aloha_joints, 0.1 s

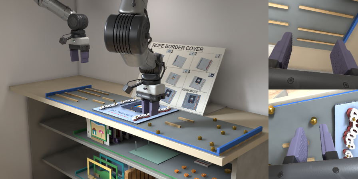R joints -37 17 -26 114 -3 -74 30, 101 -170 65, 0 0 -100, -2 100 0, 24. L joints -4 77 -63 135 26 -61 72, 151 339 197, 0 0 -100, -2 100 0, 67. Torso joints 686. Base. Camera -747 -977 415, 67 71 -22, 72 -69 0
[-0.067, 1.339, -1.098, 2.349, 0.448, -1.071, 1.250, 0.71, -0.650, 0.295, -0.453, 1.992, -0.057, -1.292, 0.530, 0.25, 0.686, 0.000, 0.000, 0.000]

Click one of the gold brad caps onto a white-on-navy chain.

[-0.067, 1.340, -1.098, 2.350, 0.449, -1.071, 1.250, 0.71, -0.636, 0.286, -0.456, 1.934, -0.058, -1.250, 0.530, 0.25, 0.686, 0.000, 0.000, 0.000]
